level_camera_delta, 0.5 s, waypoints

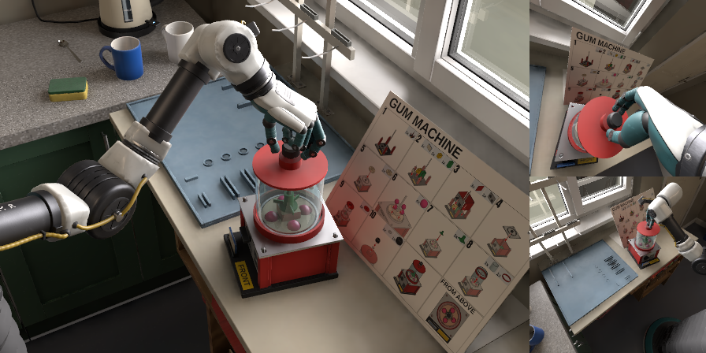R 46 690 856, -3 100 1, 99 3 -14, 36, tips 15 21 125, 24 72 125, 7 72 125, -10 42 59, -22 41 54. Base. Camera 969, 0 66 75, 100 0 0

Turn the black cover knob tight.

R502499501503380499499t500501500i500500500m500500500r500498505l500499504 B500500500
